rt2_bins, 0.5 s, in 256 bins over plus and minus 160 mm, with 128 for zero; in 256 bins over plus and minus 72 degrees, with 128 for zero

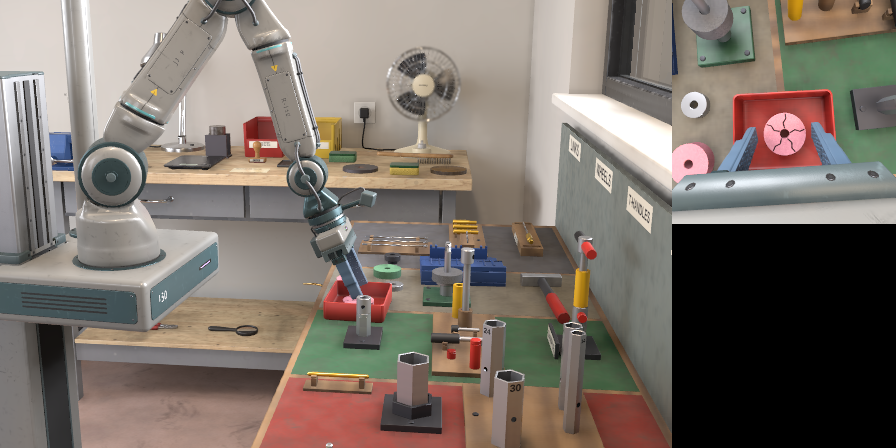R 483 98 48, 41 3 -91, 7 -100 0, 66. Base. Camera 755 -1314 522, -21 95 -24, 98 22 0

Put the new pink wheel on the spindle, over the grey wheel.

0 107 192 153 128 128 155 77 128 128 128
